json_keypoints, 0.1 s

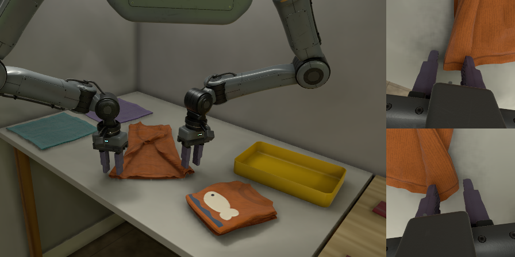R 120 -94 40, -3 6 -100, 42 -90 -7, 36. L 131 153 26, -3 -5 -100, -48 -88 6, 35. Base. Camera -877 160 612, 89 -23 -40, -22 -97 6
{"right": {"points": [123.8, -101.8, 159.9, 108.1, -68.8, 42.3, 131.6, -119.2, 38.2]}, "left": {"points": [135.1, 159.1, 145.3, 117.8, 128.4, 27.3, 144.4, 176.9, 23.8]}, "base": [0.0, 0.0, 0.000]}

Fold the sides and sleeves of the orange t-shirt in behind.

{"right": {"points": [124.5, -105.2, 142.9, 108.9, -71.8, 25.4, 132.4, -122.2, 21.1]}, "left": {"points": [134.4, 158.1, 138.3, 117.1, 127.2, 20.3, 143.6, 175.7, 16.8]}}
